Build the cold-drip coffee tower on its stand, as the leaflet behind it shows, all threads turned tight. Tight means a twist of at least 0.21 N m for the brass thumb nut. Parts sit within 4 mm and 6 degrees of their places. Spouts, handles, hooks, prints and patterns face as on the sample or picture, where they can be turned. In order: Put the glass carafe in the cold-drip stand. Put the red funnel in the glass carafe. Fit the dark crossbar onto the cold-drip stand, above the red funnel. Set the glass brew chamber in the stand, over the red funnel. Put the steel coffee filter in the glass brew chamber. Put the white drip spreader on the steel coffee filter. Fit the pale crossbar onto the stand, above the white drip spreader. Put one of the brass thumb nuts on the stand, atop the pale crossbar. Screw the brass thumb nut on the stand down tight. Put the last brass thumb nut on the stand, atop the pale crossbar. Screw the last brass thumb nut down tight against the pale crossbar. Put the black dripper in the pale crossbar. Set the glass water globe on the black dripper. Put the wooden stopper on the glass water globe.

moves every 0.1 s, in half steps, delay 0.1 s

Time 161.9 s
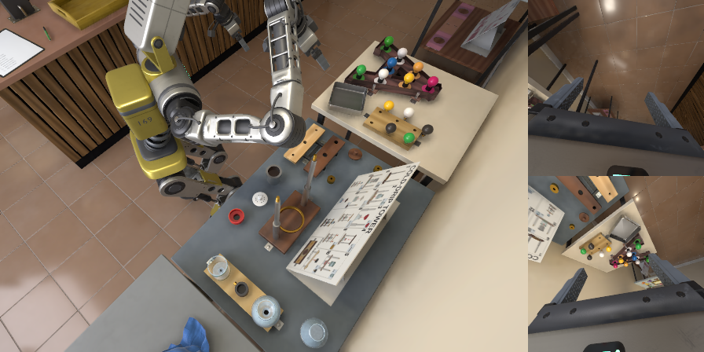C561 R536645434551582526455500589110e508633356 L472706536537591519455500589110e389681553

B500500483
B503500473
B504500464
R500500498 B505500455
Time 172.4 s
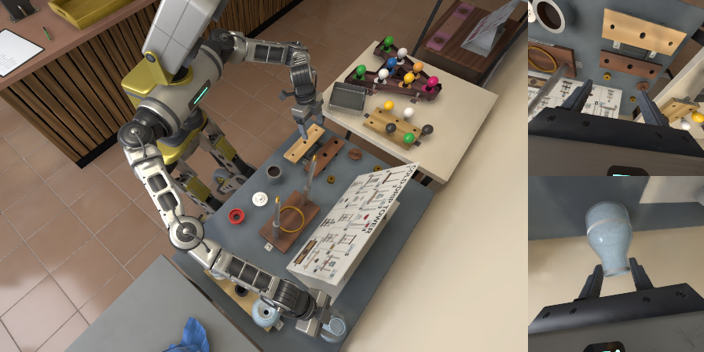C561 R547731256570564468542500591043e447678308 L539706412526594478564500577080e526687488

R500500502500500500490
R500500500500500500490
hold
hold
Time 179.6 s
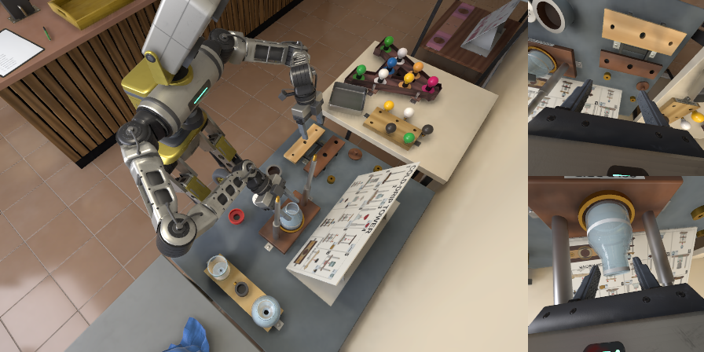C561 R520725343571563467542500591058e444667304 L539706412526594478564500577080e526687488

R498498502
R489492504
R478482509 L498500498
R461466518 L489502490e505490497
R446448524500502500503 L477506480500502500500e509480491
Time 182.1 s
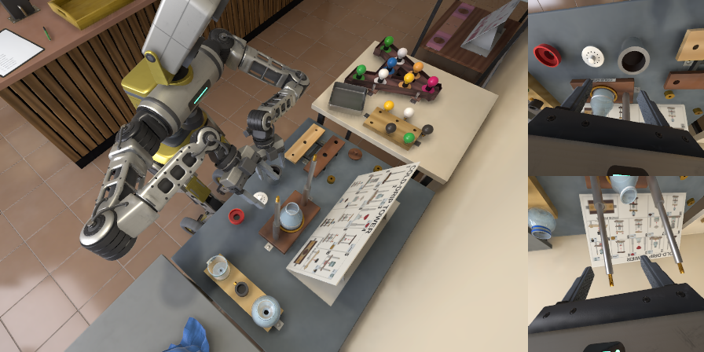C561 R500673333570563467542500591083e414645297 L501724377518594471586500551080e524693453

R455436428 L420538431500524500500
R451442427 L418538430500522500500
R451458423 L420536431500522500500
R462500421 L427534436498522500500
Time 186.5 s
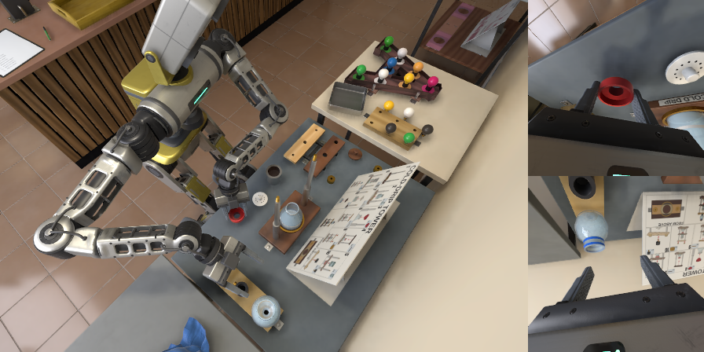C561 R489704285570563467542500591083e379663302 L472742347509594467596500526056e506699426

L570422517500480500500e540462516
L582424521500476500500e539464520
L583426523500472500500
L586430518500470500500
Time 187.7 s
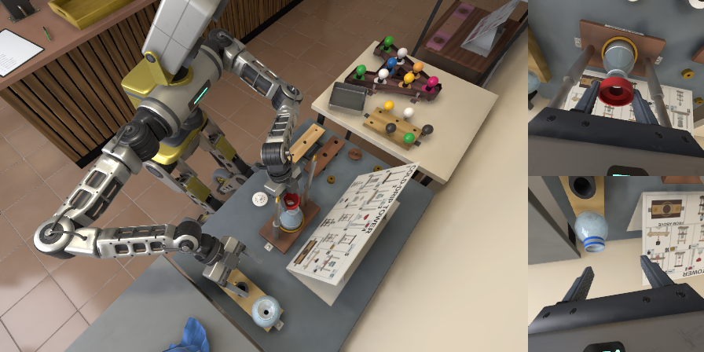C561 R489704285570563467542501591083e379663302 L518714344526594477565500576056e515682425

hold
hold
hold
L498506498
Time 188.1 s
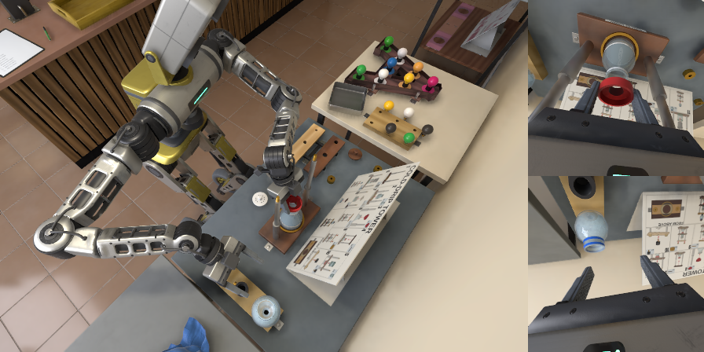C561 R489704285570563467542501591083e379663302 L519715344526594478565500576056e515682425

L498514498
L500516498
L500514500
L500514500
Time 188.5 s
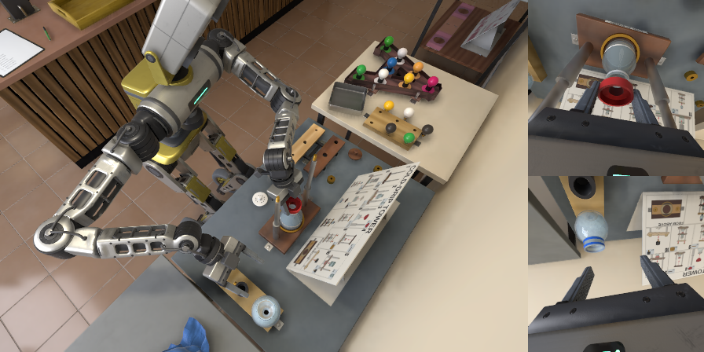C561 R489704285570563467542501591083e379663302 L519717343526594478565500576056e515683425

L500514500
L500514500
L500516500
L500514500
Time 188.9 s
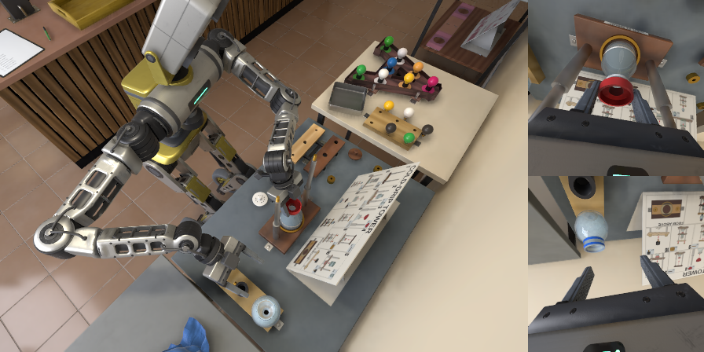C561 R489704285570563467542501591083e379663302 L519721343526594478565500576056e514685425

L500512500
hold
hold
hold
L500502500500500500516
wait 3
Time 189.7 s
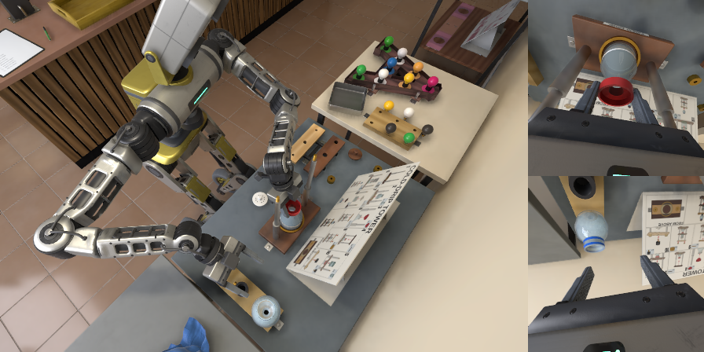C561 R489704285570563467542501591083e379663302 L519722343526594478565500576056e514686425

hold
hold
hold
hold
R502496502500498500500 L498494500
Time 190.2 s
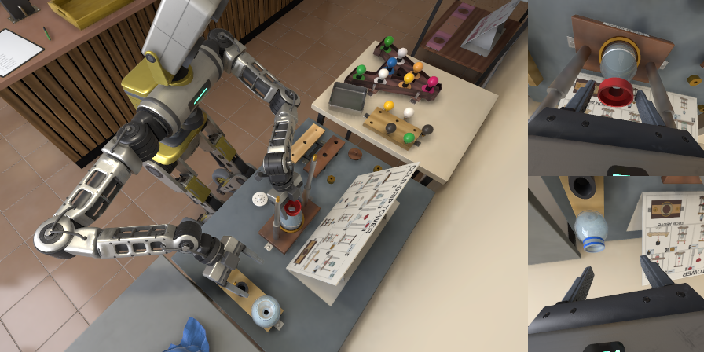C561 R489704285570563467542501591083e379663302 L519723343526594478565500576072e514686425

R501488508500494500500 L495482503e506488503
R500484524500488502500 L490466515e513484508
R500488549500482502500 L483450532
R500496567501474504500 L475448553500504500503
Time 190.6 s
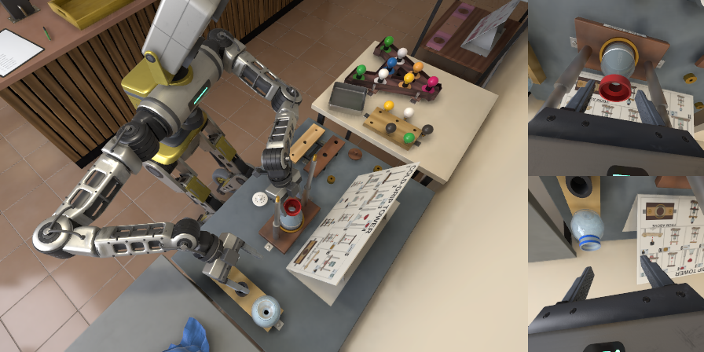C561 R489701291572564473535501594083e378663302 L517716347526594478565500576072e516683427

R499506569501468506500 L470454576500510500500e538490555
R500516575501464506500 L471462595500514500500e551470573
R500524587501462506500 L476466601500516500500e556446584
R501528599501462506500 L484468603502514500504e549446589
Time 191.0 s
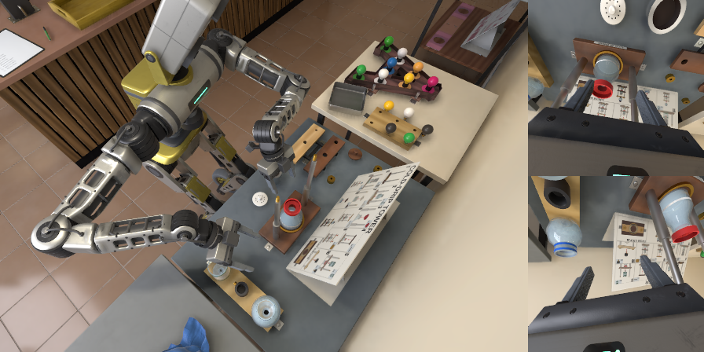C561 R489704307574567492510501600083e377663302 L511707365525593474571500570075e526677441

R505530608501464506500 L496466605502514502500e540446595
R510530613501464506500 L508466604502514502500e530460602
R514530614501466506500 L520468602502514502500e520476606
R517528610499468506500 L527468599502514500504
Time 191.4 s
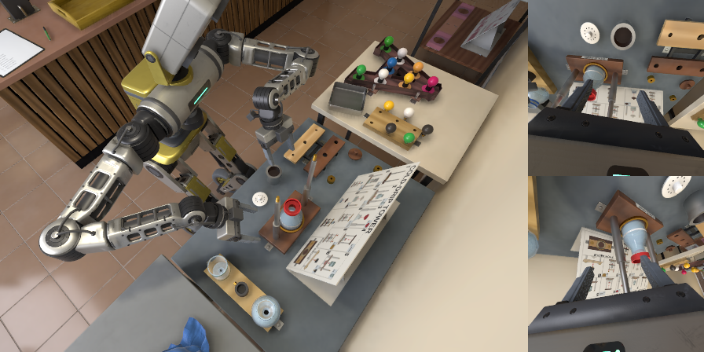C561 R490710328571570509486501599083e382663300 L511700384522594473577500563079e532670457

R519528608499470506500 L533466600502514500500
R523528609499472506500 L533466600502512500500
R526526607497474504500e616488486 L533464598502512500500
R528526608497474504500e624486495 L532462592500512500500
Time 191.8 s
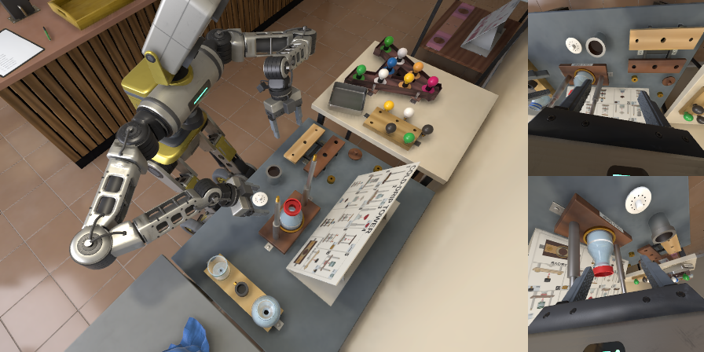C561 R495716351564573523465501594083e400663296 L517693405520594471583500556083e532668481

R530526604497474504500e624496507 L527464585500512502500
R534528603499472506500 L520472568502510500500
R539526601499472504500 L513484545
R545528598499470504500 L508494524
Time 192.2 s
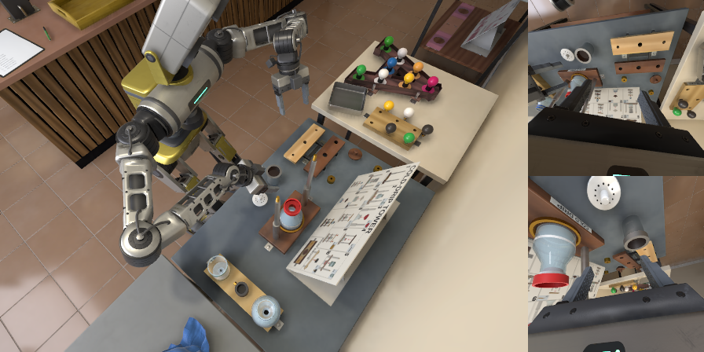C561 R503722376555576535445501584083e433663299 L523686422517594470587500549083e525665503

R552532591497470504500
R566532579497474504500e606500559 L502500502
R577534565499482504500e593504563
R588534542500488502500e577502561
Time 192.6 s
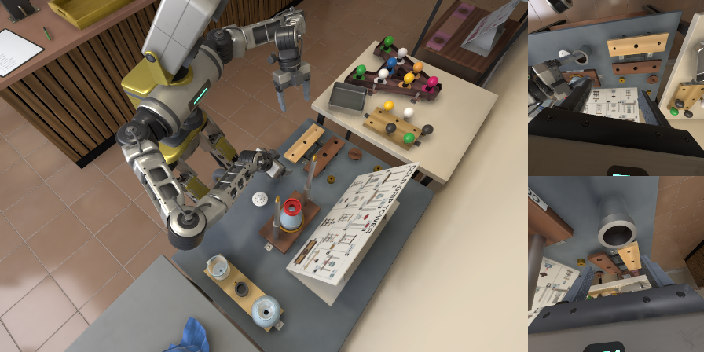C561 R516729393545578543431500572083e455665311 L523686424517594470587499549083e524665504

R598536522498488500500
R598534505498488500500
R591530498500490500500
R574526495500494500500
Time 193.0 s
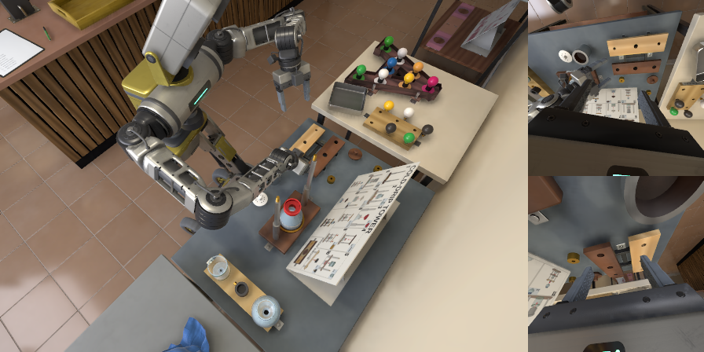C561 R536737397541579546425500566083e467667323 L523686424517594470587499549083e524665504

R549520496500496500500
R525512496
R511504496
hold
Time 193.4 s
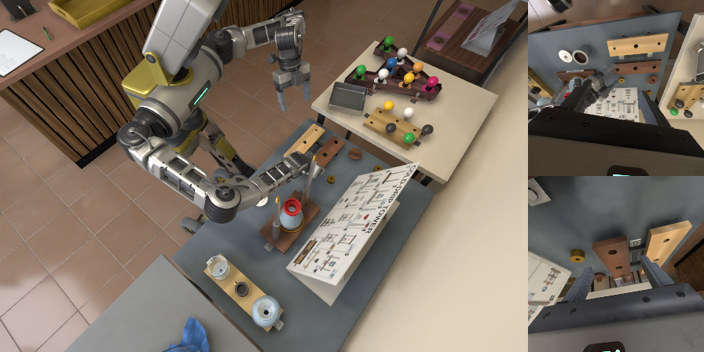C561 R543739397540579547424500564083e469671327 L523686423517594470587499549083e524665504

hold
hold
R500504498498500502500
R498512498495500503500
R497522495493500505500
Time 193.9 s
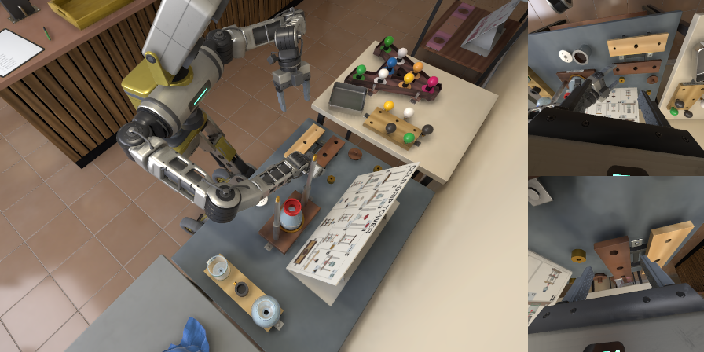C561 R543740396539579546424500565083e470672327 L523686423517594470587500549083e524665504

R497532493493500507497
R499538496495500505500
R498538498
R498528500498500500500
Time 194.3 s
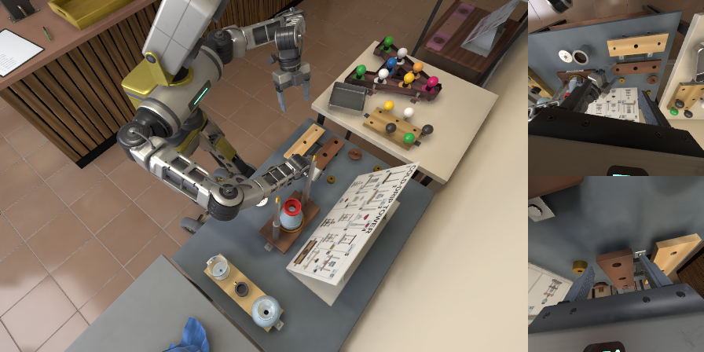C561 R543748395536583543424500565080e471675330 L523686424517594470587500549083e524665504

R500516500
hold
hold
R500500498500500500460
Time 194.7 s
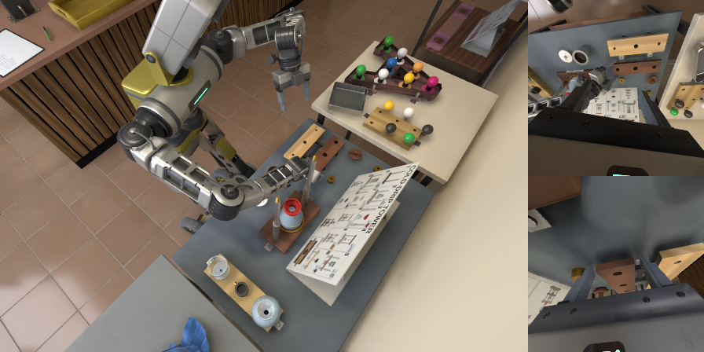C561 R543750395536583542424500565080e471676330 L523686424517594470587500549083e524665504

R500500500500500500460
R500500500500500500460
R500500500500500500490
R500500500500500500490
R500500500500500500490
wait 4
R500486500e504484501
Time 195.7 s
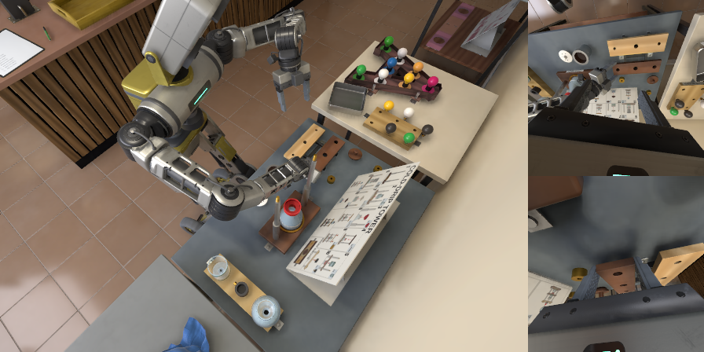C561 R543750395536583542424500565061e471676330 L523686424517594470587500549083e524665504

R498470500
R491442503
R477422506
R456412511
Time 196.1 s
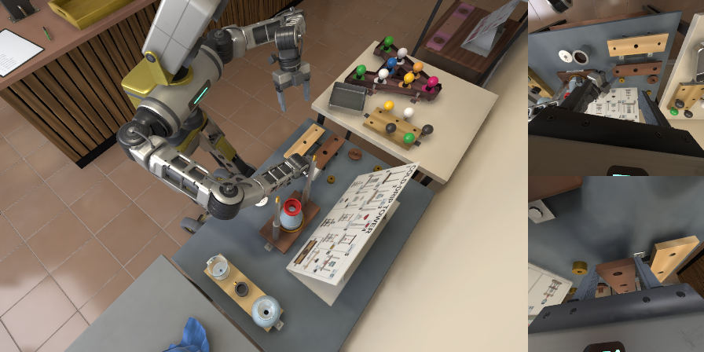C561 R541741396536583542424501565061e470668327 L523686423517594470587500549083e524665504

R433418516e475428466
R417426513
R410432508
R415428489
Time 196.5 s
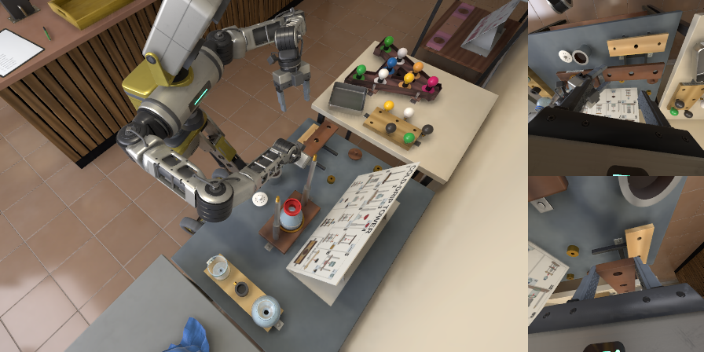C561 R526725398537583542424501565061e464654320 L523686424517594470587500549083e525665504

R424426470
R435422453e426458446
R442422442e417460448
R450422433e409468451
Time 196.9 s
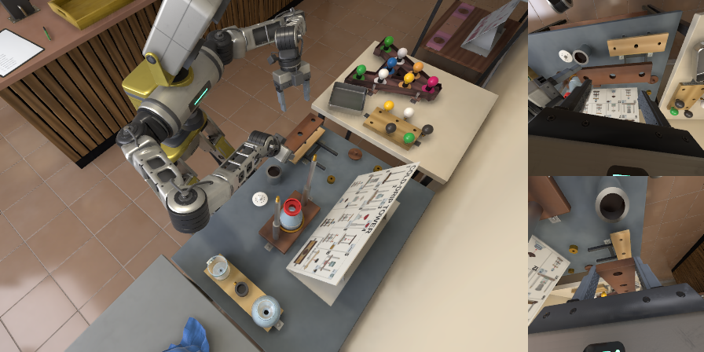C561 R512711392537583542424501565061e453647311 L523686423517594470587500549083e524665504

R457424428
R463422425
R470420422
R476420419
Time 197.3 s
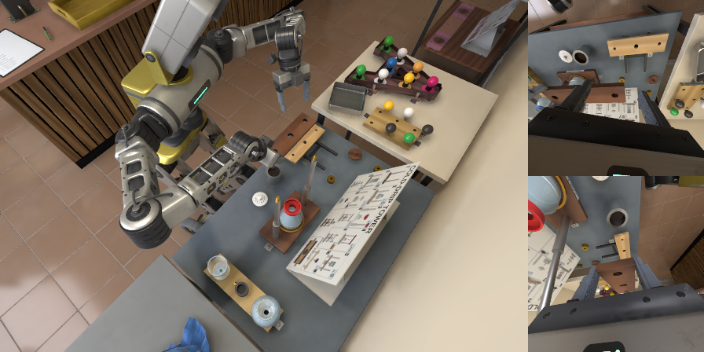C561 R502692376536583542424501565061e429642300 L523686423517594470587500549083e524665505

R483422418
R489422417
R497422415e458492497
R506422412
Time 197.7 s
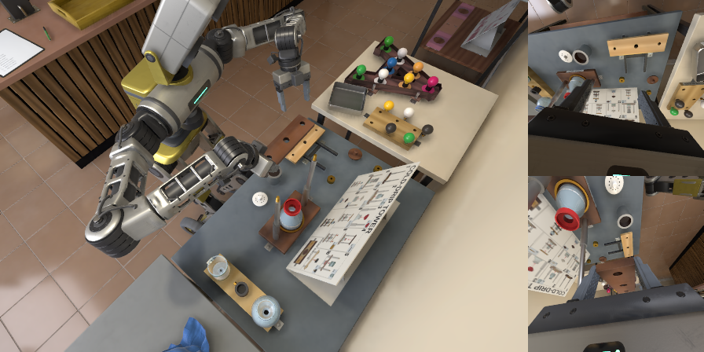C561 R498678361536583542424501564061e419643298 L523686424517594470587500549083e524665505

R512424411
R516430409
R518442410
R520474414
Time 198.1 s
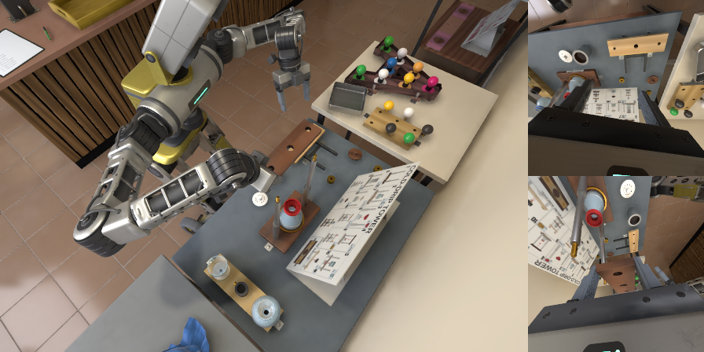C561 R500662342536583543423500564061e416641298 L523686424517594470587500549083e524665504

R518510426
R511530455e494508497
R503530482e492506497
R500516498
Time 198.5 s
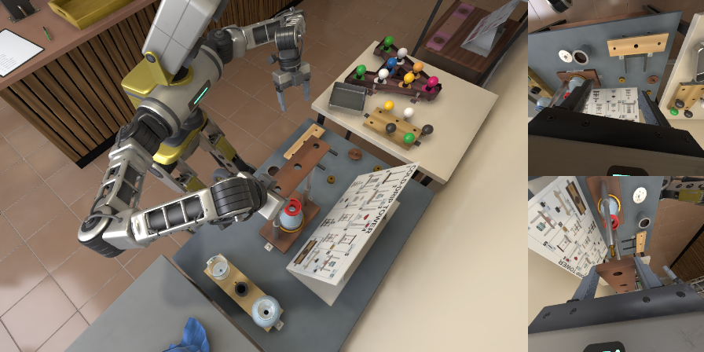C561 R504661327536583543423500564061e417642298 L523686423517594470587499549083e524665504

R500506500
hold
hold
R500506500
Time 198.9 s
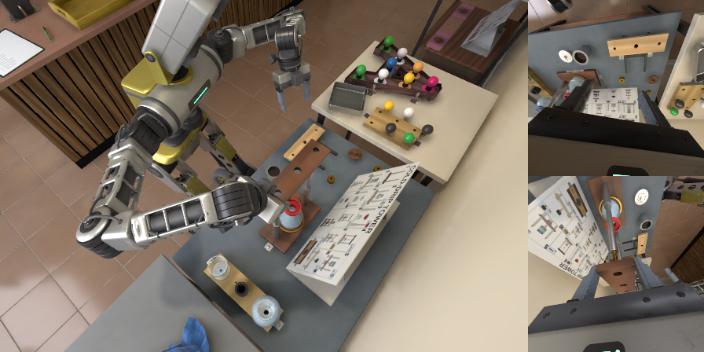C561 R504663327536583542424501564061e416642298 L523686423517594470587500549083e524665504

R500514498
R500526498
R500532498
R500528500
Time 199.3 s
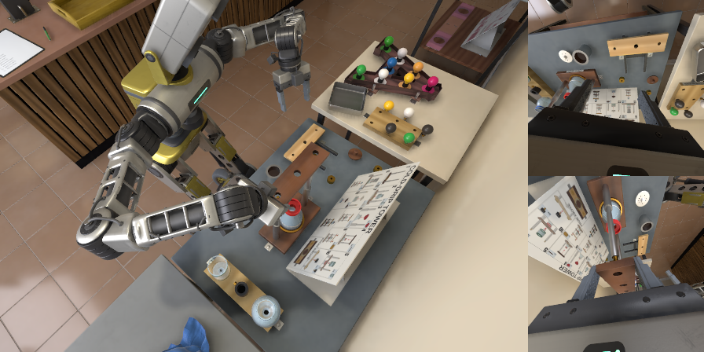C561 R504668326536583542424501564061e415645297 L523686424517594470587500549083e524665504

R498520500
R500510500
hold
hold
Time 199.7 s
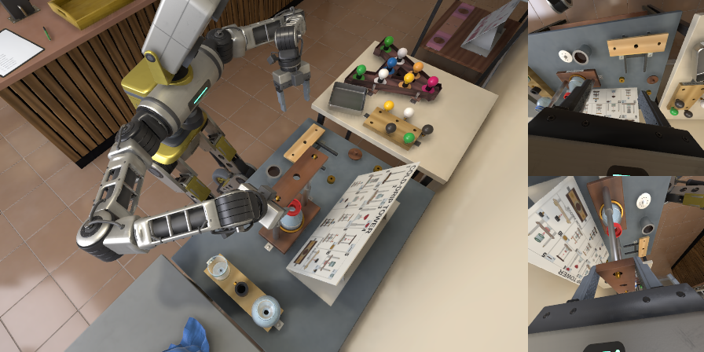C561 R504671326536583542424501564061e414646297 L523686423517594470587500549083e524665504

hold
R500500502502502500500
hold
R500504500
R500506500
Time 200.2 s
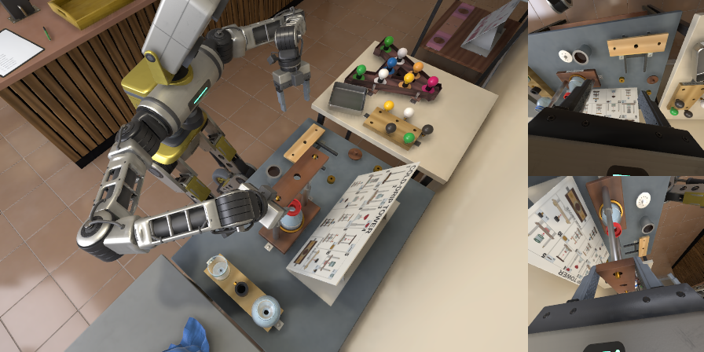C561 R504671327536583542424500565061e415646297 L523686424517594470587500549083e524665504

R500508500
R500508500
R500506500
hold
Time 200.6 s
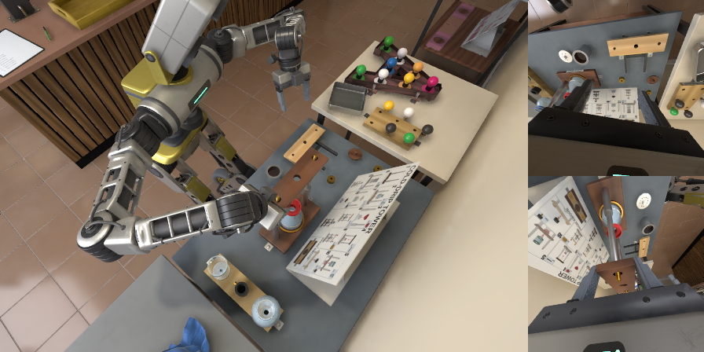C561 R504673326536583542424500565061e414647297 L523686424517594470587500549083e524665504

hold
hold
R500506500
R500516500
R500532500
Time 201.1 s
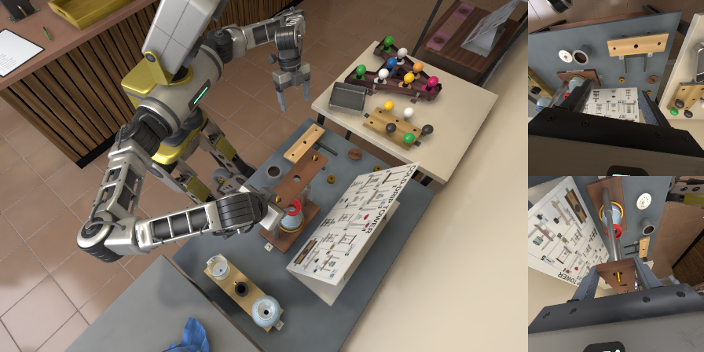C561 R504674326536583542424500565061e414647297 L523686424517594470587500549083e524665504

R500546500
R500558500
R500566500e492518497
R500570500e492518497
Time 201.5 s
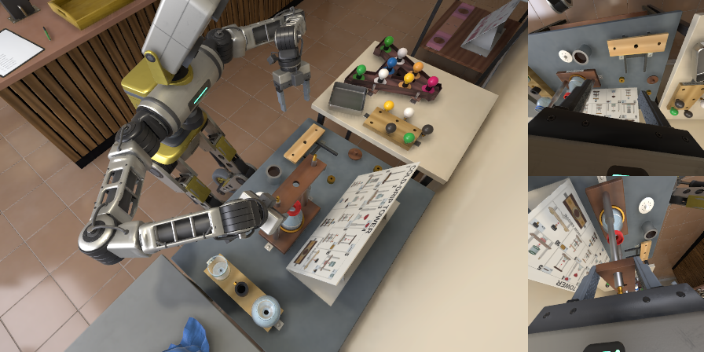C561 R504683327536583543424500565061e413650296 L523686423517594470587500549083e524665504

R498572500e492520497
R498572500e498522498
R500570500e500520498
R500566500e500514500
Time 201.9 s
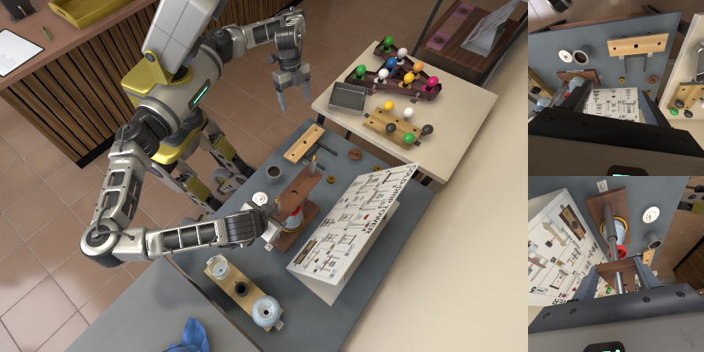C561 R504698326536583543424500565061e412654295 L523686423517594470587500549083e524664505

R500560500e498514500
R500544500
R500530500
R500522500
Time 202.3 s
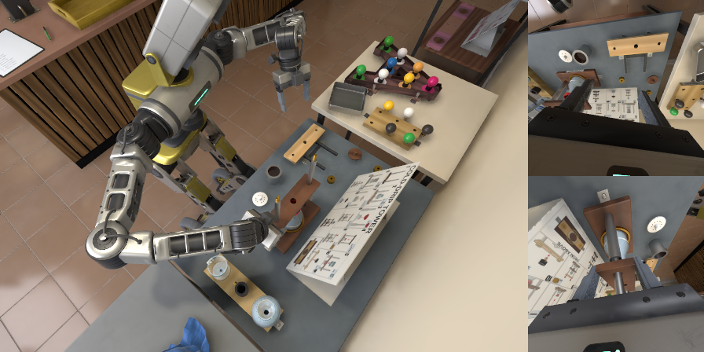C561 R504712327536583543424500565061e412658295 L523686423517594470587499549083e525665504

R500514500
hold
L500500500
hold
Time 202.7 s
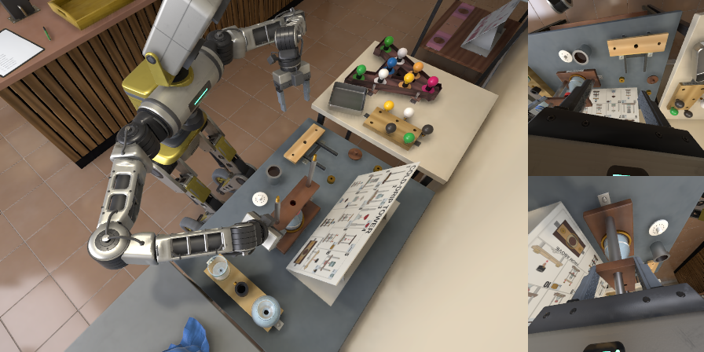C561 R504714326537583542424500565061e412659295 L523686424517594470587500549083e525665504

hold
R500502500500500500515
hold
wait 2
R498494498
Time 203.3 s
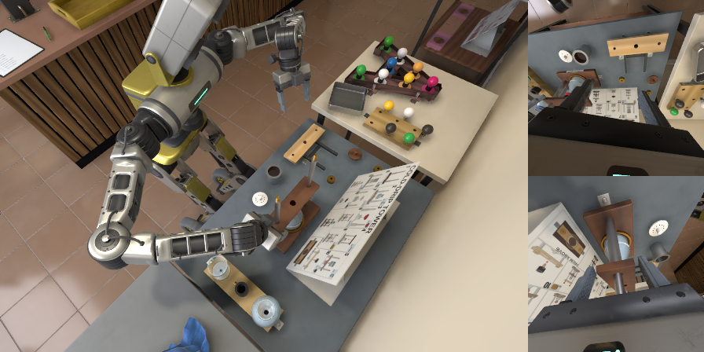C561 R504715326537583542424500565076e412659295 L523686423517594470587500549083e525665504

R493484493
R484464483
R476444472
R471444467498510502500
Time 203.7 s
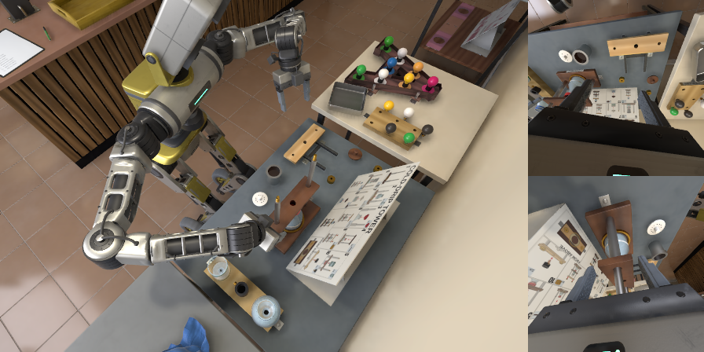C561 R501707323537583542424500565076e408658295 L523686423517594470587500549083e525665504

R470464469495524505500
R474488474493534507503
R479502478494538509500
R479510480494538509500
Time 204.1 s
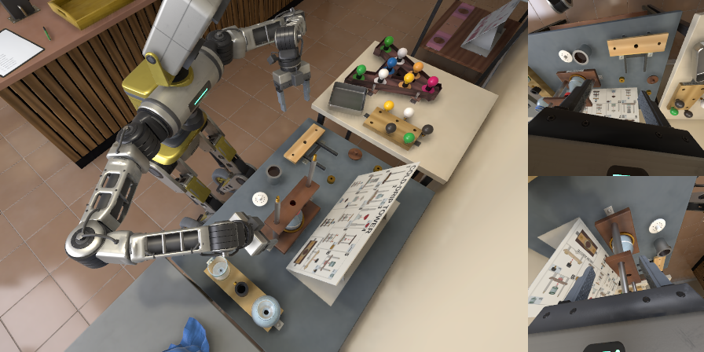C561 R496703318541586532438500578079e402657296 L523686423517594470587500549083e525665504

R475514480494538509500
R469516479496538510500
R465518480496538510500
R465518480496538510500
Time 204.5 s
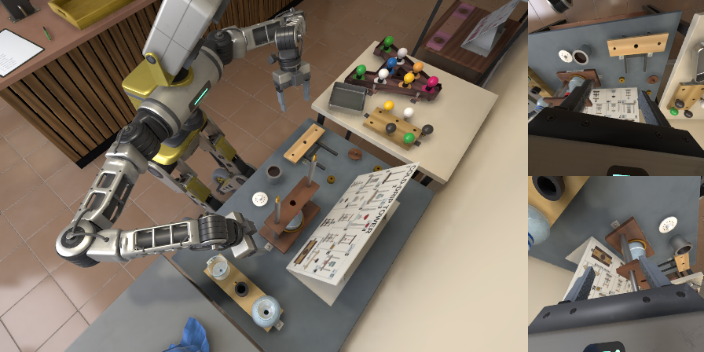C561 R489706313541590516465500594079e394658297 L523686423517594470587500549083e525665504

R466516483496538510500
R466516485498536510503
R464516484500536510500
R462516484502538512500
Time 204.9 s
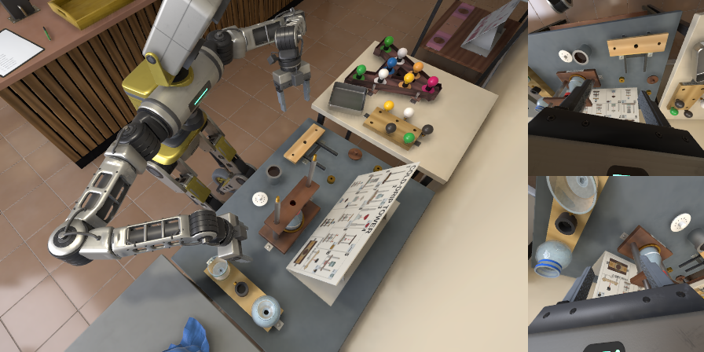C561 R482709310538592505488500599082e390660298 L523686423517594470587500549083e525665504

R462514486500538512500
R464514486500538510500
R464514486500538510500
R462514486500538510503
